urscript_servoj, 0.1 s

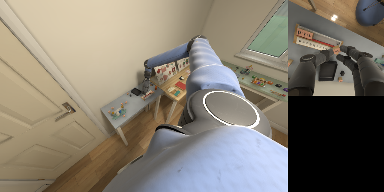R joints 86 65 -121 84 -54 12 2, 673 -610 90, -5 19 -98, -31 93 19, 11, tips 0 -18 176, 15 20 178, -15 12 176. Torso joints 923. Base. Head -43 49. Camera 113 -64 935, 48 -45 -76, -68 -73 0
servoj([1.4974, 1.1322, -2.1075, 1.4637, -0.9476, 0.2179, 0.0310])
rq_move(237)
set_thumb([0.000, -0.018, 0.176])
set_index([0.015, 0.020, 0.178])
set_middle([-0.015, 0.012, 0.176])
set_torso([0.923])
set_base([0.000, 0.000, 0.0000])
set_head([-0.7544, 0.8518])

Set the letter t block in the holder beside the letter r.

servoj([1.5134, 1.1091, -2.1372, 1.4197, -0.9774, 0.2576, -0.1424])
rq_move(255)
set_thumb([0.000, -0.014, 0.175])
set_index([0.015, 0.015, 0.177])
set_head([-0.7531, 0.8514])
